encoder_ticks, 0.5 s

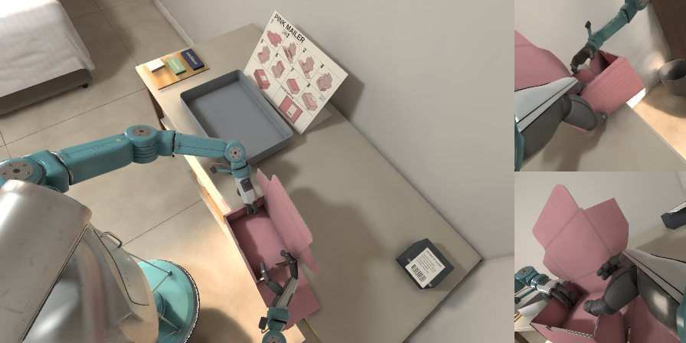R joints 4 18 11 100 99 -50 0, 494 -212 880, 19 97 -17, 98 -17 14, 56, tips 14 11 124, 21 82 126, 5 82 125. L joints 74 13 -73 53 111 -63 -76, 547 -9 821, -3 -20 -98, 16 97 -20, 4, tips 15 -46 121, 20 -65 124, 4 -66 123. Torso joints 262. Base. Camera 304 -245 1767, 34 31 -89, 79 -60 9
2097,2257,2172,3181,3177,1475,2043,56,14,11,124,21,82,126,5,82,125,2886,2191,1212,2652,3308,1328,1189,4,15,-46,121,20,-65,124,4,-66,123,262,0,0,2048

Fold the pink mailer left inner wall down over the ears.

2100,2252,2173,3167,3184,1470,2027,56,8,11,123,22,83,126,3,83,125,2884,2189,1214,2651,3311,1328,1187,0,19,-66,112,20,-52,120,4,-63,122,262,0,0,2048
